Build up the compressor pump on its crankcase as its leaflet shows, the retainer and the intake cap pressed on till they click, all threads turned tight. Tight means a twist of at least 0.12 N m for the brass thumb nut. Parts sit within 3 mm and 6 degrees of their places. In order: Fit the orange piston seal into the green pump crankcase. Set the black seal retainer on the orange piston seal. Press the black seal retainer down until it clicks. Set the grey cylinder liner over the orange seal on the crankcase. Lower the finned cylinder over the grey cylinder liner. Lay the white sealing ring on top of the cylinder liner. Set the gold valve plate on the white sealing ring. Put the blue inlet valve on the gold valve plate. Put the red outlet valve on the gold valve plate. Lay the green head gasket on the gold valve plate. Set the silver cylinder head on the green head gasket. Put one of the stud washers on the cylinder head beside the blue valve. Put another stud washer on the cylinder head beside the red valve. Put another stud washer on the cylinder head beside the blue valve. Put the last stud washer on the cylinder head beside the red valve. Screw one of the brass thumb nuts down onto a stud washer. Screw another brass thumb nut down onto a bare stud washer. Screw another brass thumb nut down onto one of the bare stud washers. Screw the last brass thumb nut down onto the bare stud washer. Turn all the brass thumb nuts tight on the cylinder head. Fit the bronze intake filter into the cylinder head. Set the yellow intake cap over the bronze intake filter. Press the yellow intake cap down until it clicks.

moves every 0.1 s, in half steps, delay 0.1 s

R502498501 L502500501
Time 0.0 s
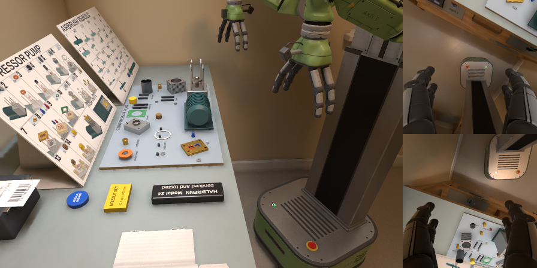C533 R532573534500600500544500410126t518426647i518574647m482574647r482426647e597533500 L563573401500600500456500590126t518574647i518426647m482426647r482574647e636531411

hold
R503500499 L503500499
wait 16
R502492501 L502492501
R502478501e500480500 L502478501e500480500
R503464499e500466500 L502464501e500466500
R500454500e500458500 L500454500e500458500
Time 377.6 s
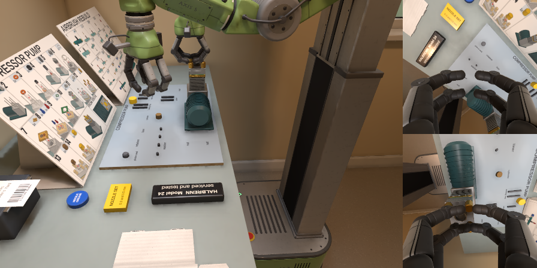C533 R491570466500599512400500503010t518486631i518512631m482507630r482495630e550531503 L467568400500600500431500573015t519515631i518484631m482485630r482515630e541526411

Ri500493496m500495497r500505497
Rt500502499i500497499m500498499r500502499
R503500503t500499500i500501500m500501500r500499500
Rt500498500m500502500
Rt500497500i500503500m500502500r500498500
R502500501t500497500i500503500m500503500r500497500
Ri500504500m500503500r500496500
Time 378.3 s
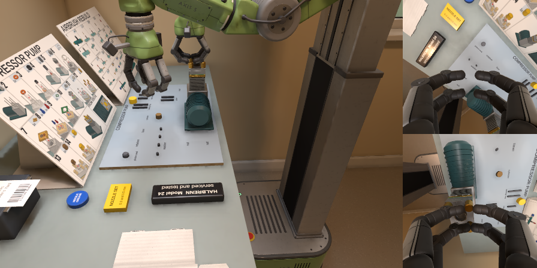C533 R491570466500599512400500502014t518484631i518514631m482509630r482493630e550531503 L467568400500600500431500573015t519515631i518484631m482485630r482515630e541526411

Rt500501500i500501500m500506500r500493500
R502496501r500493500
R501484503500490500500t501500500i500501500m500505501r500494501
R501470509498478499500t500499500
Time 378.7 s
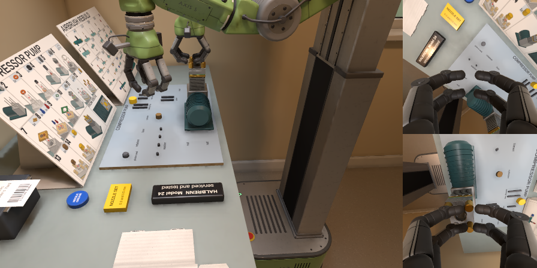C533 R491570466500599512400500501016t518484631i518516631m482514630r482486630e550530503 L467568400500600500431500573015t519515631i518484631m482485630r482515630e541526411

R499452530496452498500t500499500r500498500
R494442556494430498500
R489458589494420498500m500501500
R485488610496418498500
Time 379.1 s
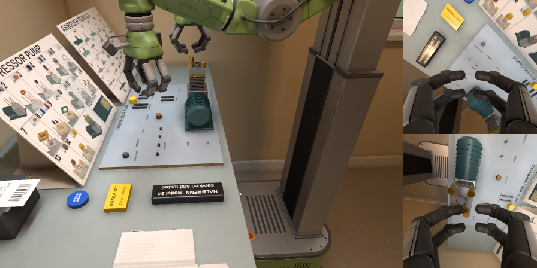C533 R490560474497600508407500464018t518483631i518517631m482516631r482484630e555523509 L467568400500600500431500573015t519515631i518484631m482485630r482515630e541526411

R485524610498410499500
R486554596499404502500
R491588563501406503500
R497610533503410503500
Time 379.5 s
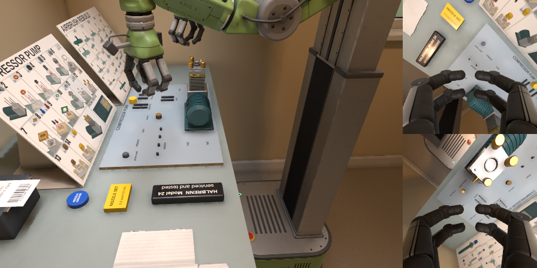C533 R486567495493600503448499415018t518483631i518517631m482517631r482483630e562528514 L467568400500600500431500573015t519515631i518484631m482485630r482515630e541526411

R502622512502416505500
R501622503501422507500
R503618499501434507500
R502606501501450507500
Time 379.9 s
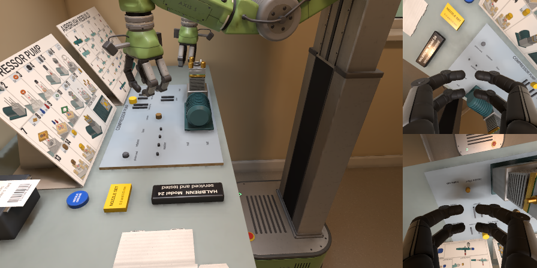C533 R486592497490599499504499400018t518483631i518517631m482517631r482483630e568535515 L467568400500600500431500573015t519515631i518484631m482485630r482515630e541526411

R504578502500472504500
R503548499499488502500
R503524499
hold
